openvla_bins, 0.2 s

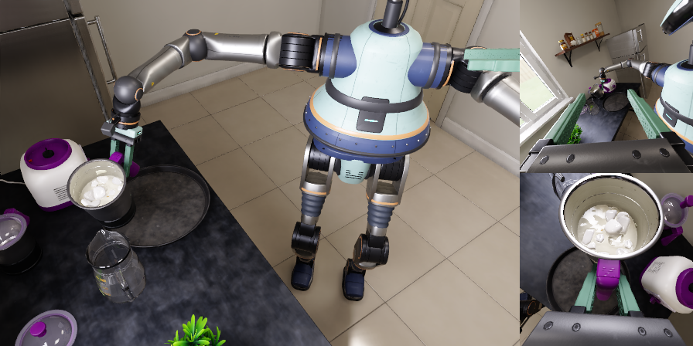R -377 -6 1027, -26 85 45, -93 -35 13, 27. L 375 -200 670, -93 -11 35, 36 -45 82, 80. Camera 956, 0 -71 -70

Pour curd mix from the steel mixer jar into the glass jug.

113 127 118 144 111 118 1 128 128 128 128 128 128 255
